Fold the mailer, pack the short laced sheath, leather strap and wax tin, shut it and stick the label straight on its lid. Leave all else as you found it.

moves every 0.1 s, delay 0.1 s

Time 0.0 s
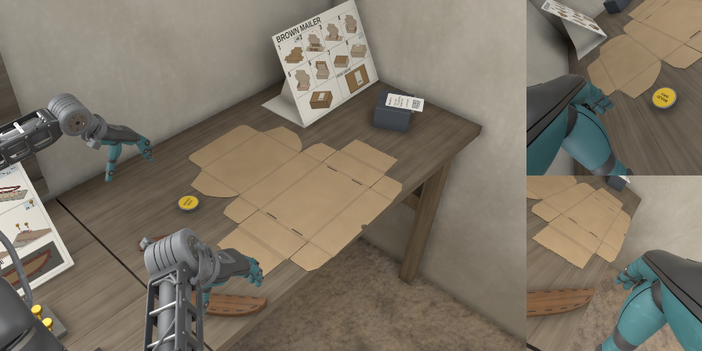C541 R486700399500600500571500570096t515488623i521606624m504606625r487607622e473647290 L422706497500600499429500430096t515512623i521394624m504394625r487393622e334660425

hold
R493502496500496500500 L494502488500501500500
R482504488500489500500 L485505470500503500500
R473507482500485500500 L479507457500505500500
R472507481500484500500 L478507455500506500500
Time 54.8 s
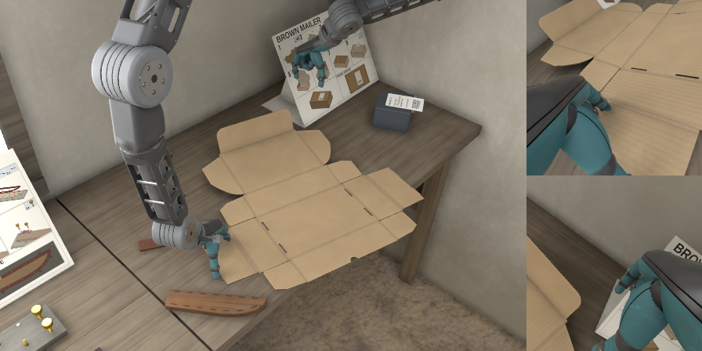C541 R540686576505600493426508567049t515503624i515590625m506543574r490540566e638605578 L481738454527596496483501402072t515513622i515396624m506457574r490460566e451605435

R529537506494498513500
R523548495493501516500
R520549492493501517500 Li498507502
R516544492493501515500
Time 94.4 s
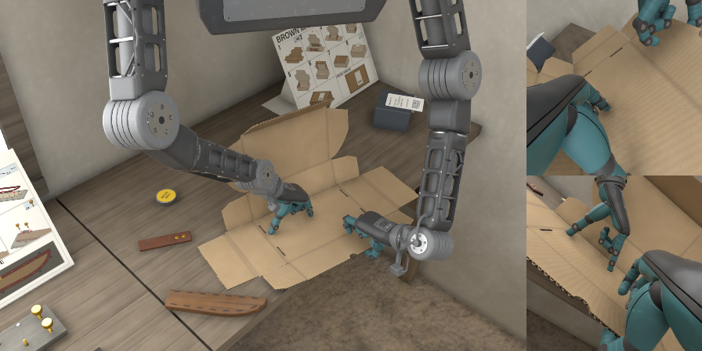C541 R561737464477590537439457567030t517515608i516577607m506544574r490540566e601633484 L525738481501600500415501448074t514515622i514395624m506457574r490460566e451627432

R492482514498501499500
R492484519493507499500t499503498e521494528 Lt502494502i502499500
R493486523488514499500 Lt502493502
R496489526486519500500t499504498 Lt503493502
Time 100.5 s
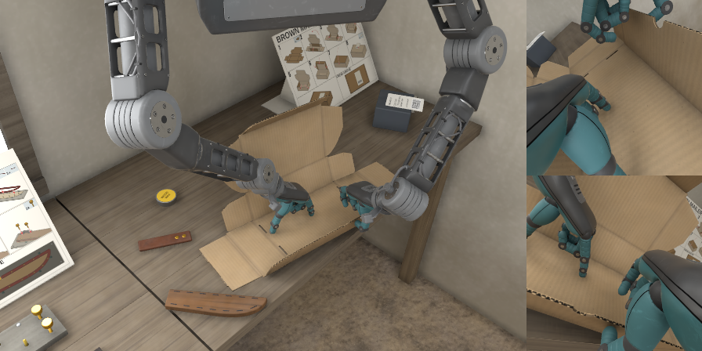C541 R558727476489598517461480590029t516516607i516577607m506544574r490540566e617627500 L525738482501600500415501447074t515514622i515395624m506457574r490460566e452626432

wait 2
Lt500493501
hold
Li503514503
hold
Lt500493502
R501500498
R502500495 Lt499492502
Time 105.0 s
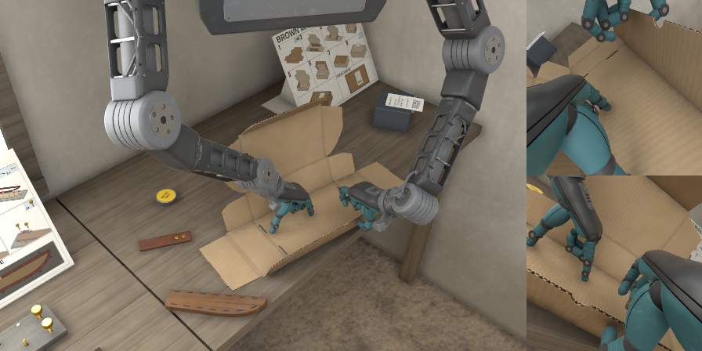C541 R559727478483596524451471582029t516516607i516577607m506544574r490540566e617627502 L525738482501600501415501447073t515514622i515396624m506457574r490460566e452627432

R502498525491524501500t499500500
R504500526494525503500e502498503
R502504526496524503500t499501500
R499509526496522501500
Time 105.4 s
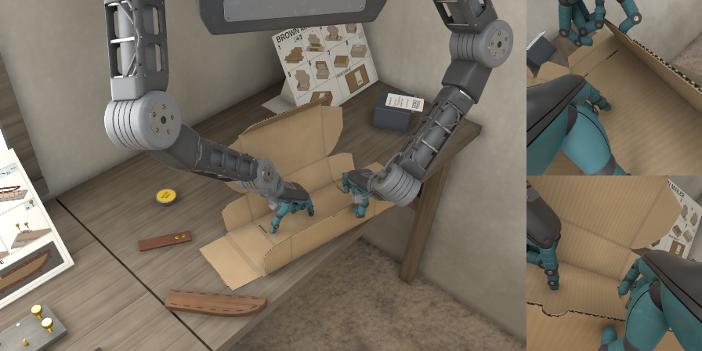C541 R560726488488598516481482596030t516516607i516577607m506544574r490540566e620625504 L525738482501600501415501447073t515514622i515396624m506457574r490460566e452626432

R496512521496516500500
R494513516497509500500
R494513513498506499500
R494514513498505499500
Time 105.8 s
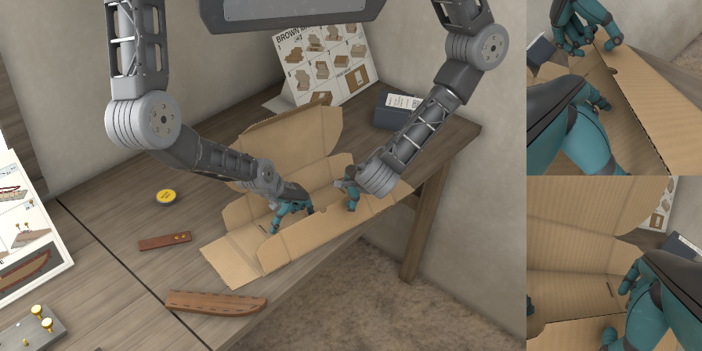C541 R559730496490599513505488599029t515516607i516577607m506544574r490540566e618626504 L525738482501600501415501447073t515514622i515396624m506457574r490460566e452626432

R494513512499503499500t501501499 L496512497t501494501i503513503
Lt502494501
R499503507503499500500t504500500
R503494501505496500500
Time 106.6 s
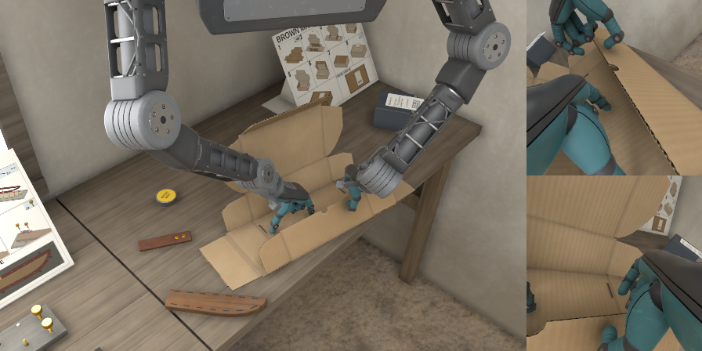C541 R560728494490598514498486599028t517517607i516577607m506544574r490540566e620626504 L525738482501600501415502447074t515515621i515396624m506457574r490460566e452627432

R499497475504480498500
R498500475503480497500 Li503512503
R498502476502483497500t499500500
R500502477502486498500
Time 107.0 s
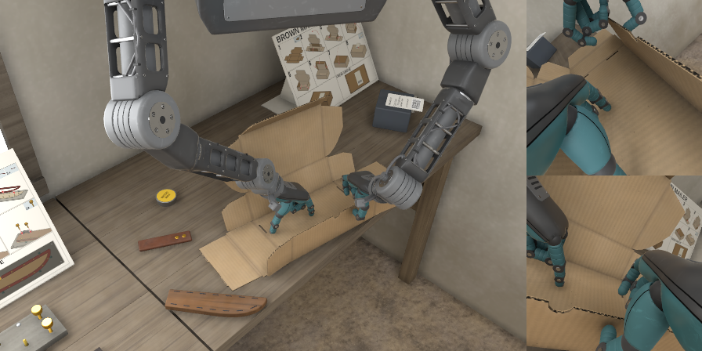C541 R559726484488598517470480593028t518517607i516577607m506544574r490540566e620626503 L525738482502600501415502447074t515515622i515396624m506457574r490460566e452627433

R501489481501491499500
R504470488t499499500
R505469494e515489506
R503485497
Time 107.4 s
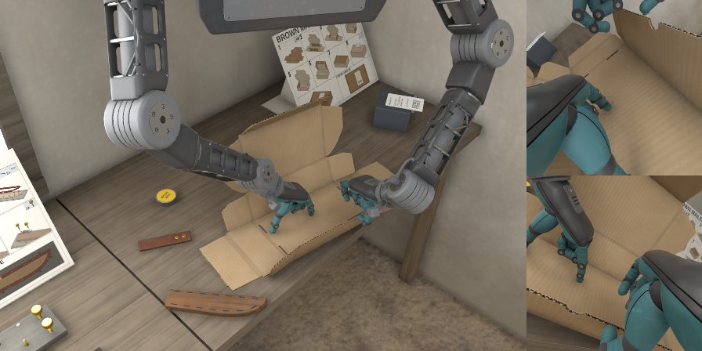C541 R560720476488598517457479588029t517517607i516577607m506544574r490540566e622624502 L525738482501600501415502447074t515515622i516396624m506457574r490460566e452627433

R500497500500500500500
R500500500 Lt500493501i502513503
hold
hold
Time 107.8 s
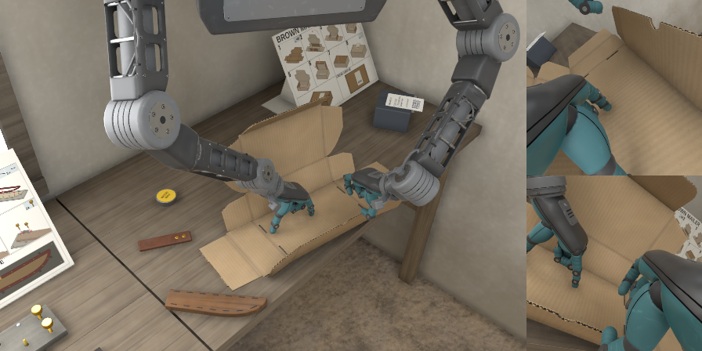C541 R560716475488598517456479588029t516516607i516577607m506544574r490540566e624622503 L525738482501600501415502447074t515515622i516396624m506457574r490460566e452627433

hold
Lt500493502
hold
hold
Li502513503
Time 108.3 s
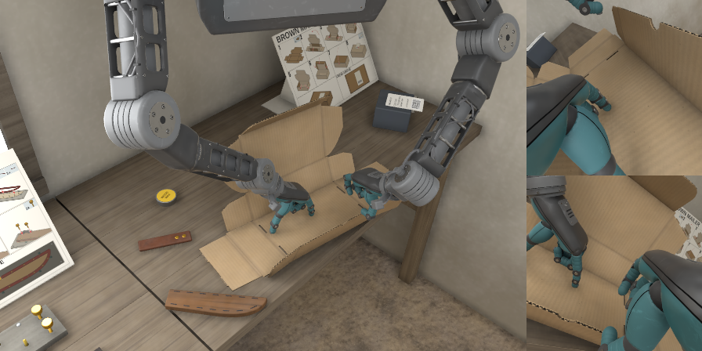C541 R560716475488598517457479588029t516516607i516577607m506544574r490540566e624623503 L525738482502600501415502447074t515516621i516396624m506457574r490460566e452627433

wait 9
Li501513503
hold
hold
hold
Li502513503
hold
hold
hold
hold
hold
hold
Li503513503
Rt500500501i500501502 Lt501494501
Rt501496508i500507510m499501511r500499505
Rt502487515i501517516m499509532r500501525
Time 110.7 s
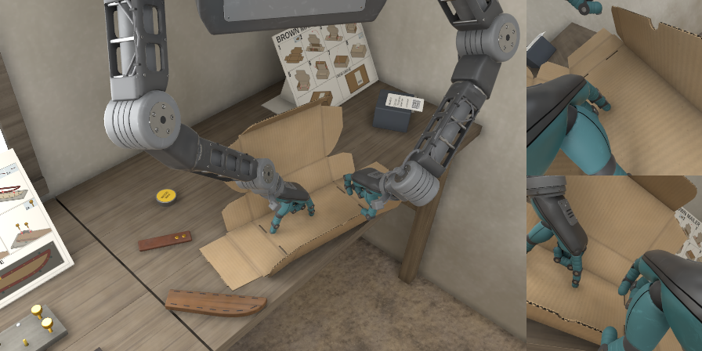C541 R560716475488598517457479588029t516516607i516578608m506544574r490540566e624622503 L525738482501600501415501447073t515514622i515395624m506457574r490460566e452627432

Rt498478514i503522513m498538546r498527550
Rt499478507i505516506m499559536r497554549 Li502513504
Ri502506501m499551516r497562526
Rt500494500i502504499r500535505
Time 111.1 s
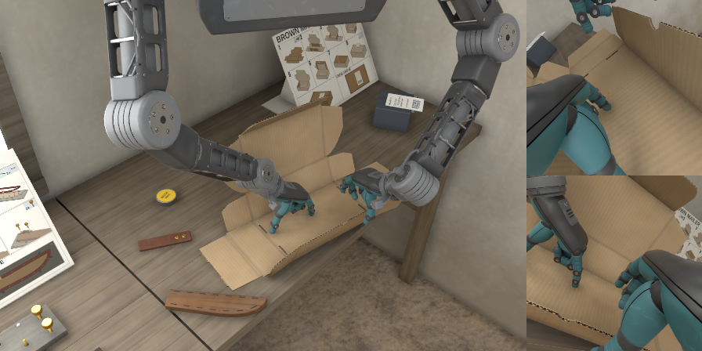C541 R560716475488598517457479588080t516495623i519602625m504579623r488565618e624623503 L525738482501600501415501447074t515515622i515396624m506457574r490460566e452627432

Rt499497500m500509500r501517498
Rr501507499
R500499499498499499500t499512501i500490501m500489500r500493499
R498494497495496495500t500511502
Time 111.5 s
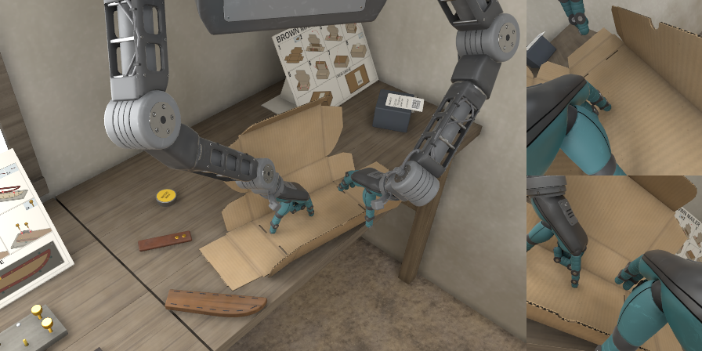C541 R560716475488598517457479588096t515488623i521605624m504606626r488605622e624623503 L525738482501600501415501447073t515515622i515396624m506457574r490460566e452627432

R497490496492493493500t500512500i500491501m500489499r500490499 Li502513503
R498489496490492492500t500504500i500494501m500495500
R498497497491492493500t500510499i500486500m500488500r500488500
R498514497494495496500t500512500i500488500m500488500r500488500
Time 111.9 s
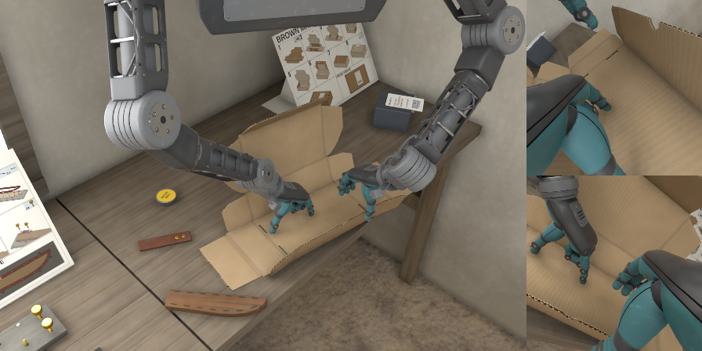C541 R560713474496600506448493585077t515502624i521593625m504593625r488593621e627619507 L525738482501600501415501447074t515515622i515396624m506457574r490460566e452627432

R499530499t500503500i500501500m500498500r500495500
R500539499499499500500t500513500i500495500m500497500r500496500e481516497
R499535501t500507500i500490500m500491500r500495500e482515497
R497519505t500510500i500489500m500488500r500490500e490508499
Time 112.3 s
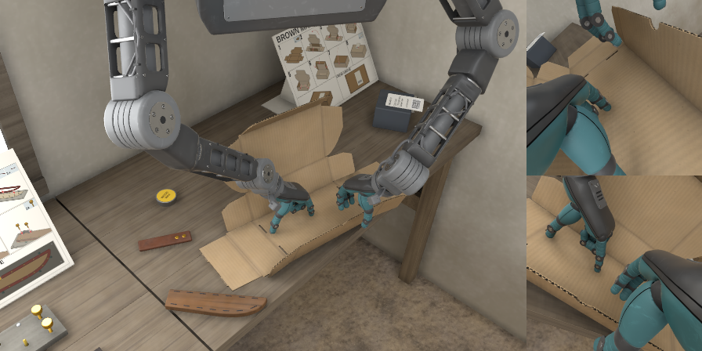C541 R559724472500600500443500582059t515511625i521585626m504585625r488583621e623623507 L525738482501600501415501447074t515515621i515396624m506457574r490460566e452627433

R497505505t500503500m500495500r500495500e497503502
R495500507t500503500i500497500m500497500r500495500
R495500506t500507499i500494499m500497499
Rt500501500i500499500m500498500
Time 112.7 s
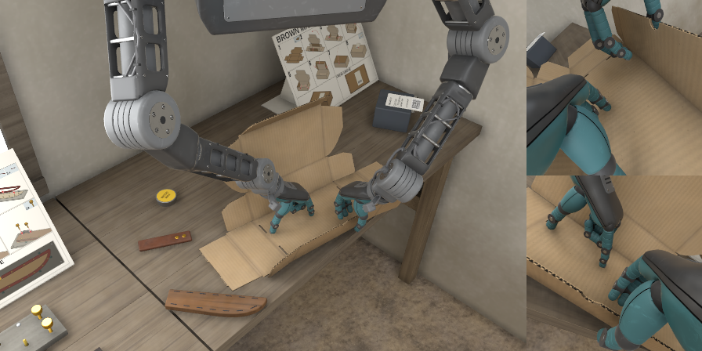C541 R558729475499600500443500582040t515520624i521574626m504575625r488575621e620625508 L525738482501600501415501447074t515515621i515396624m506457574r490460566e452627432

R500500501
Rt500501500i500497500m500497500r500497500
Rt500504500i500494500m500495500r500495500
Rm500495500
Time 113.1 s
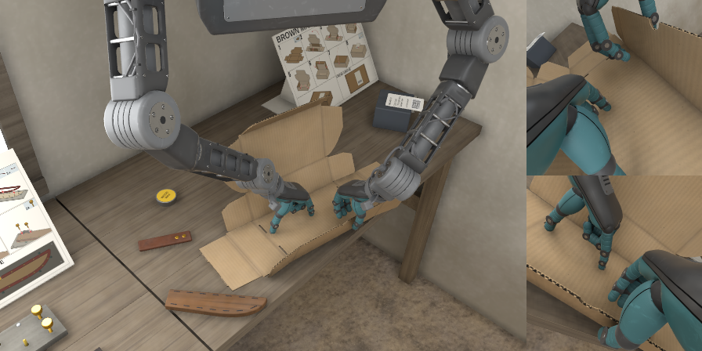C541 R557729476499600500443500582035t515522624i521571626m504572625r488572621e620625508 L525738482501600501415501447074t515515621i515396624m506457574r490460566e452627432

Rt500504500i500495500m500496500r500495500
Rt500504500i500495500m500495500r500495500
Rt500499500i500495500m500495500r500495500
Ri500494500m500495500r500495500
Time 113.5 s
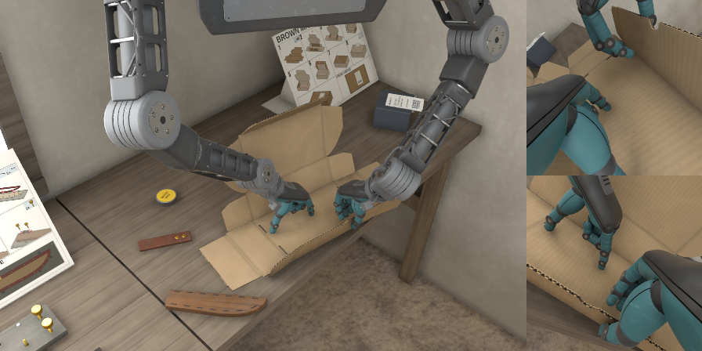C541 R557729476499600500443500582023t515527624i521564626m504566625r488566621e620625508 L525738482501600501415501447074t515515621i515396624m506457574r490460566e452627432

Ri500494500m500495500r500495500
Ri500494500m500495500r500495500
Ri500494500m500495500r500495500
Ri500494500m500495500r500495500
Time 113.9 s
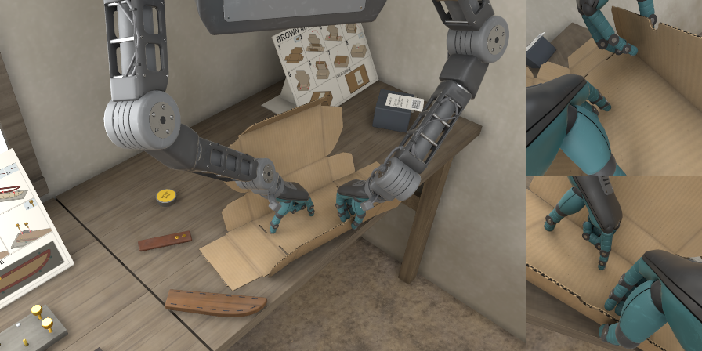C541 R557729476499600500443500582018t515525624i521557626m504559625r488559622e620625508 L525738482501600501415501447074t515515621i515396624m506457574r490460566e452627432

Rm500495500r500495500
Ri500497499m500495500r500495500
Rt500508499i500495498m500499499
Rt500505500i500499500m500498500
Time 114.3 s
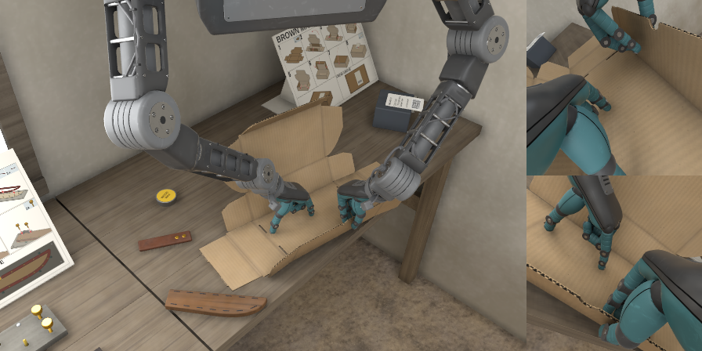C541 R557729476499600500443500582012t515525624i521551626m504553625r488553622e620625508 L525738482501600501415501447074t515515621i515396624m506457574r490460566e452627432

Rt500505500m500499500r500497500
Rt501515496i499493497m500496498r500495500
Rt503527490i499485493m500493496r500496500
Rt504532486i499483491m501492496
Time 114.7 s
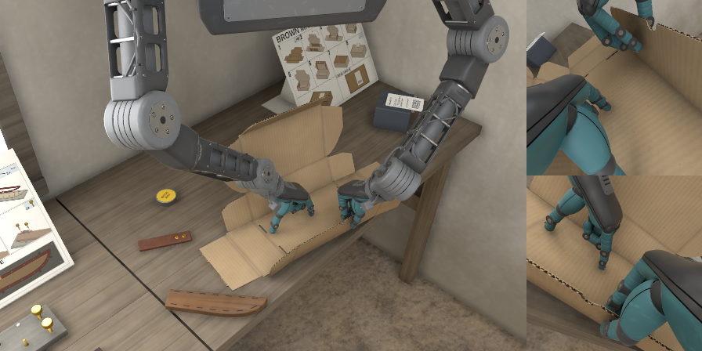C541 R557729476499600500443500582003t515531624i520548625m504550625r487549622e620625508 L525738482501600501415501447074t515515621i515396624m506457574r490460566e452627432

Rt504528487i500483491r501494497
Rt504530487i500480490m501492497
Ri499480490
Rt503530486m499492496 L496511496
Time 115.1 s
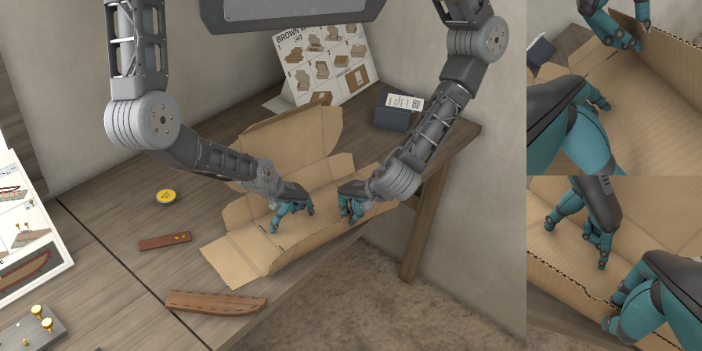C541 R557729476499600500443500582000t515535623i520547624m506547624r487547622e620625508 L525738482501600501415501447074t515515621i515396624m506457574r490460566e452627432

Rt503531486i498481490 L496501497499499502500
L497488499499498501500
L499476501500497501500t500497501
L500470504500497501500t499502500i499495499
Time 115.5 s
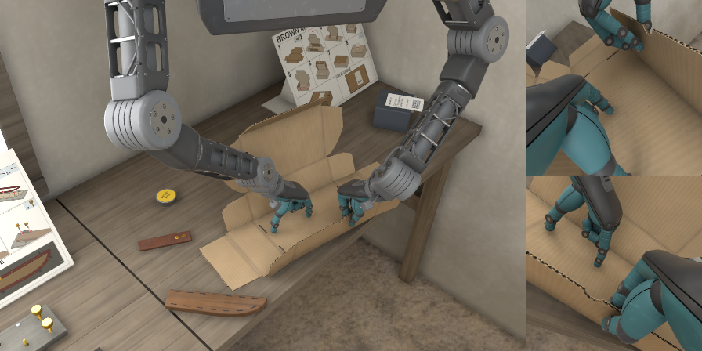C541 R557729476499600500443500582000t515534623i520546624m504547624r487546621e620625508 L524735481501600500416500446063t516509623i517406627m506457574r490460566e452625430

L501470502500498500500t499503500i498488497
L499472502t500503500i498488497
L500473500i499493498e495488488
L501474500e491491491
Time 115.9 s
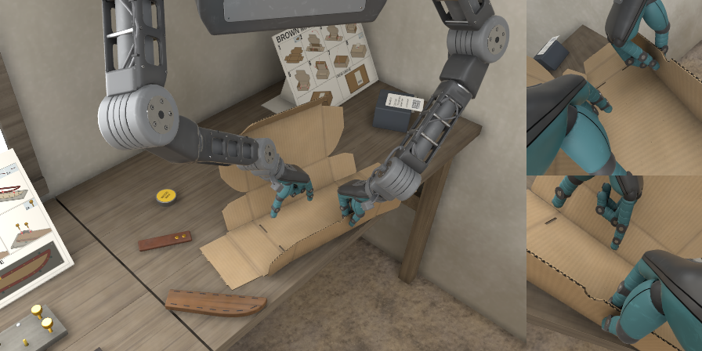C541 R557729476499600500443500582000t515534623i520546624m504547624r487546621e621625508 L524722483500600500417500444070t515512623i516397625m506457574r490460566e453618422

L500475500e489492492
L500475500e492491492
L500483499
L500494500
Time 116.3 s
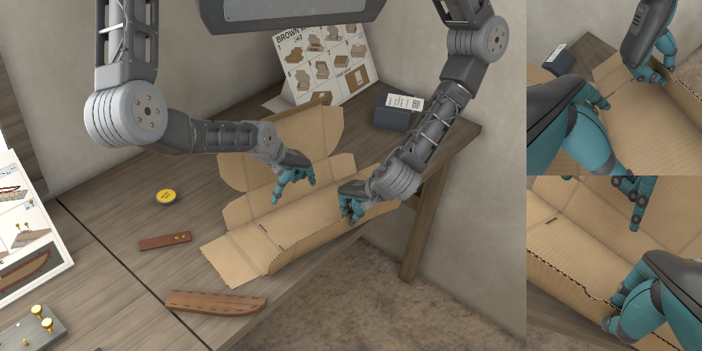C541 R557729476499600500443500582000t515534623i520546624m504547624r487546621e620625508 L524711483500600500417500444072t515512623i515395624m506457574r490460566e449614418

hold
hold
hold
R497500513500501499500 L497500513
R494500525 L495500526
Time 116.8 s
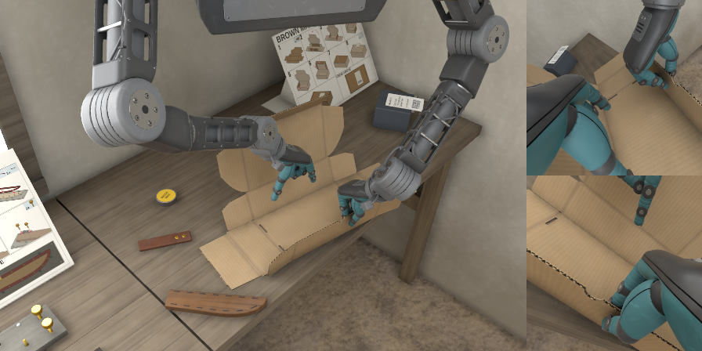C541 R557729476500600500443500582000t515534623i520546624m504547624r487546621e620625508 L524709483500600500417500444072t515512623i515395624m506457574r490460566e449613418

R493501533500501500500 L493500533500501500500
R494501530 L494500531
R494501530500501500500e501497515 L494500529
R493501532e500497516 L493500531
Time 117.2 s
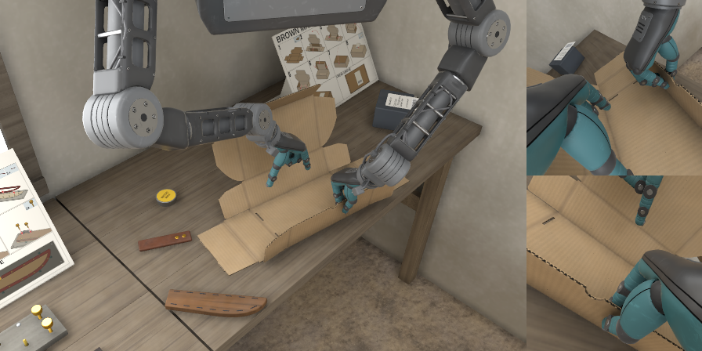C541 R554729489500600499444500583000t515534623i520546624m504546624r487546621e622623513 L521709496500600500417500444072t515512623i515395624m506457574r490460566e446620425

R493501532e501496514 L493500532500501500500
R494501529500501500500e501496512 L494500531
R494501529e500497512 L494500530
R494501528 L494500528
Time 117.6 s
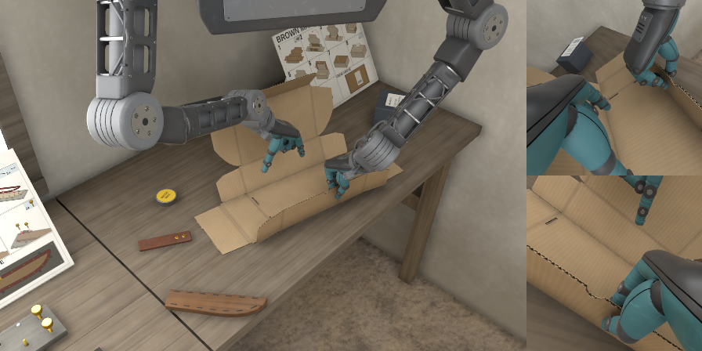C541 R551729502500600500445500583000t515534623i520546624m504546624r487546621e623621520 L519709510500600500416500445072t515512623i515395624m506457574r490460566e444627433

R496501518 L496500518
hold
R500501499
hold
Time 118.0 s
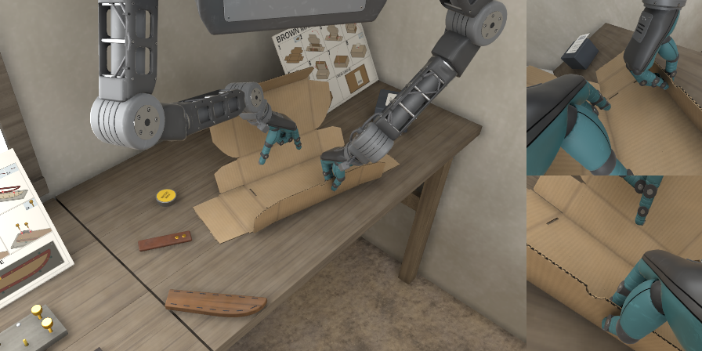C541 R550729508500600500445500583000t515534623i520546624m504546624r487546621e623620523 L517709516500600500416500445072t515512623i515395624m506457574r490460566e444630439

Rt501524491i499486494m501494497r501498499
Rt500508498i500495498m500498499r500499500
Rt500499500i500501500m500501500r500501500
Rt500498500i500505502m500504500r500504500
Rt500496499i500507501m500506500r500506500
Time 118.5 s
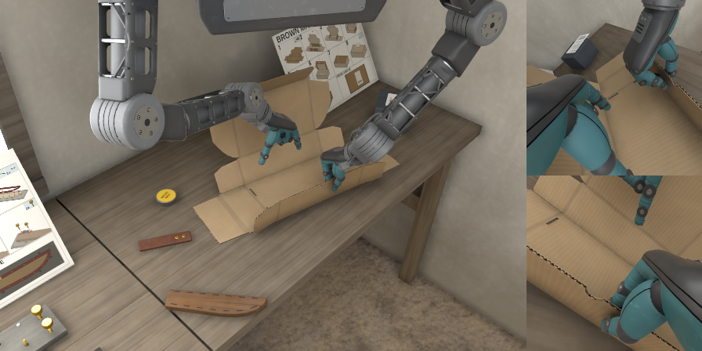C541 R550729508500600500445500583000t515532624i520546624m504546624r487546621e623620523 L517709516500600500416500445072t515512623i515395624m506457574r490460566e444630439

Rt500486500i501524501m500516501r498523501
Rt500485500i500519500m500515501r499522501
Rt500492500i500516499m500515501r501514500
Rt500502500m500509501r501505500
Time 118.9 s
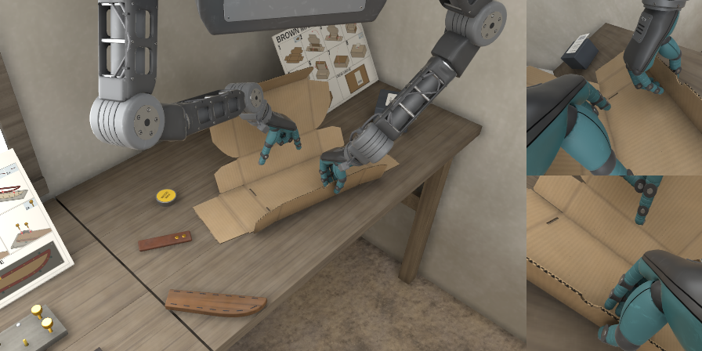C541 R550729508500600500445500583027t515520624i521563626m504561624r486566622e623620523 L517709516500600500416500445072t515512623i515395624m506457574r490460566e444630439

Rt500506501
Rr500501500
Rt500503500
hold
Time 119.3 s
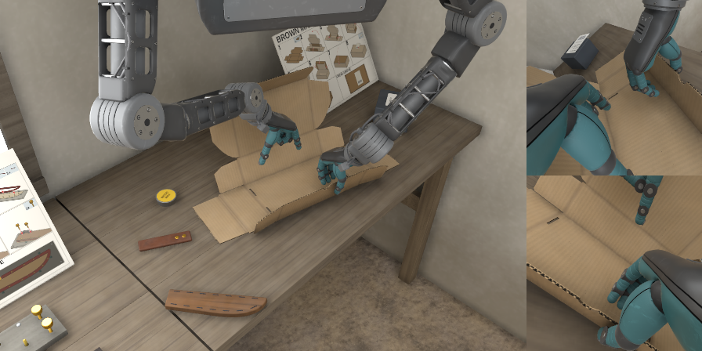C541 R550729508500600500445500583033t515522625i520570626m504570625r487570622e623620523 L517709516500600500416500445072t515512623i515395624m506457574r490460566e444630439

Rt500502500
hold
hold
R500497500t499495500i501506500m500506500r500506500
R502479496t499482499i501516500m500516500r500514500
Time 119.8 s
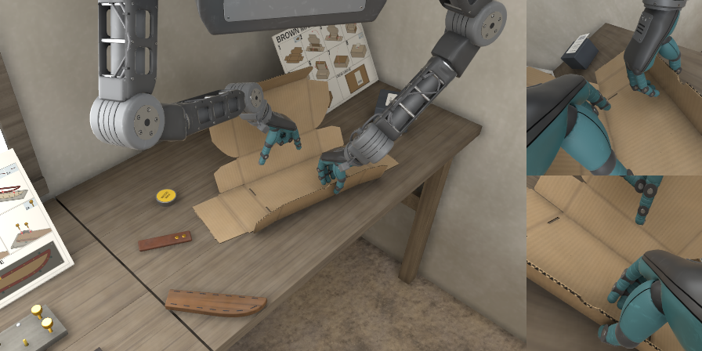C541 R550729508500600500445500583031t515524625i521570626m504570625r487571622e623620523 L517709516500600500416500445072t515512623i515395624m506457574r490460566e444630439

R505462494t500494500i500504500m500504500r500504500
R511460498501498501500t500488500i500510500m500511500r500511500e523475505 L501501500
R516468506501495502500i500507500m500508500r500509500 L500501500500501500500
R524483520502490503500 L500502500
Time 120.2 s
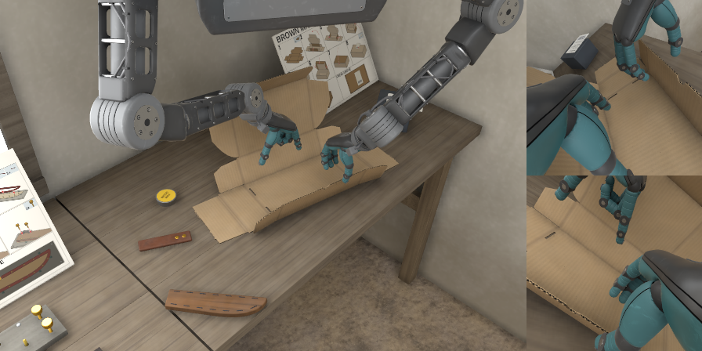C541 R553714507499600501443499582058t515510625i521583626m504583626r487583622e630613523 L517710516500600500416500445072t515512623i515395624m506457574r490460566e444630439

R531496529503485504500 L501503500
R534501534503484504500 L502503500
R533501536503484504500 L501503500500501500500
R533501536503484505500 L501504499
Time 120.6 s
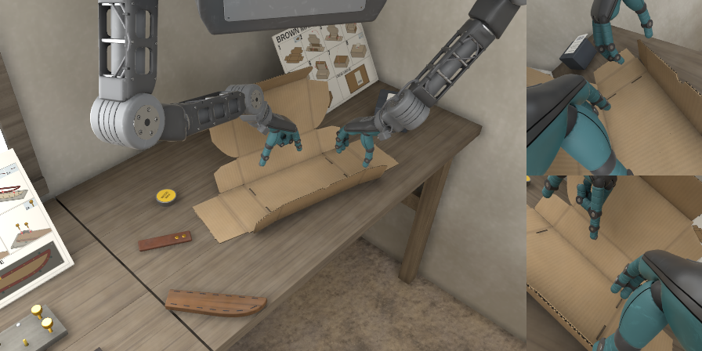C541 R566712520493600504427492568067t515506625i521587626m504588625r487589622e639598527 L518711516500600500416500446072t515512623i515395624m506457574r490460566e443631439

R534502535503484505500 L501504499
R535502535503484504500e505481508 L501503499
R534502535503484504500e502485511 L500503500500501500500
R533501536503484504500e499489513 L500503500
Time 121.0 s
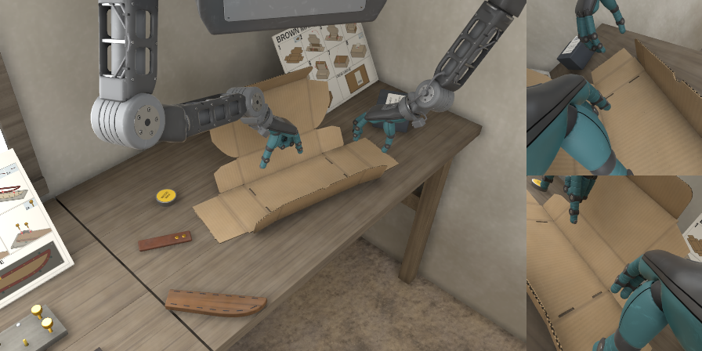C541 R580712535485599507414484548067t515506625i521588626m504588625r487589622e644587529 L518712515500600500415500447072t515512623i515395624m506457574r490460566e443631440

R530501532503484504500e496494515 L501503500
R519501519502490502500e496497512
R506501506500497501500e498500505
hold
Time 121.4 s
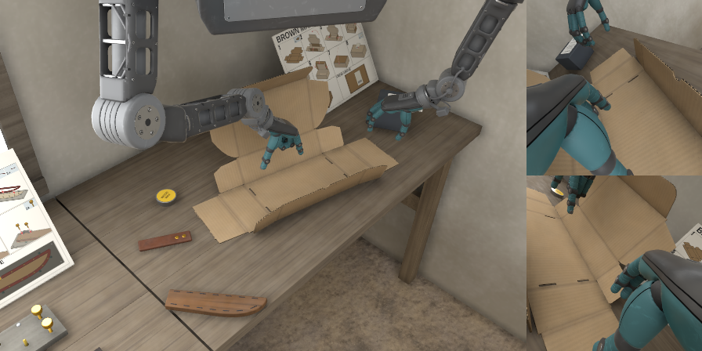C541 R591713546480598507407479531067t515506625i521588626m504588625r487589622e643584535 L519713516500600500415500447072t515512623i515395624m506457574r490460566e443631441

hold
hold
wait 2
R499499500
hold
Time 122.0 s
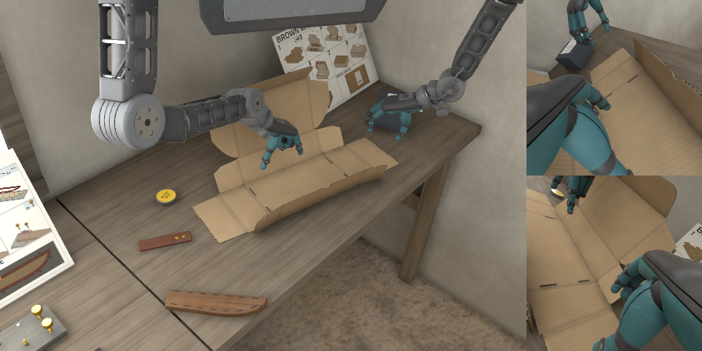C541 R591713546480598507407479531067t515506625i521588626m504588625r487589622e643584535 L518713515500600500415500447072t515512623i515395624m506457574r490460566e443631441

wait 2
Rt500499500i499502500m500499500
Rt500495500i498506500m500487496r500493499
Rt500489500i496512500m501466480r501471490
Rt500485499i495514498m502461462r502454466
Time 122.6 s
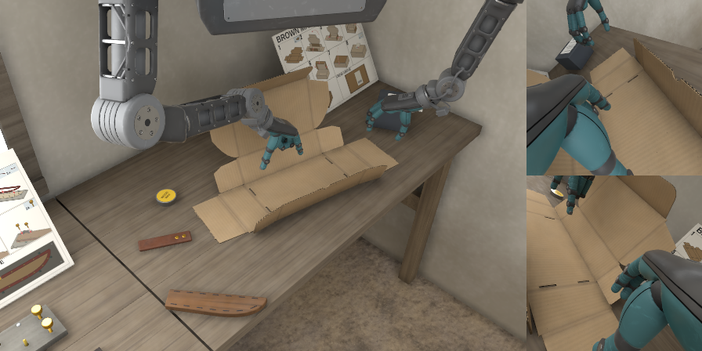C541 R591713546480598507407479531068t515504625i520590626m504584624r487587622e643584535 L518713515500600500415500447072t515512623i515395624m506457574r490460566e443631441

Rt500488498i496510497m502472460r502462452
Rt501493498m501489475r502483462
Rr501497482
Ri500501500m500499494r501499493
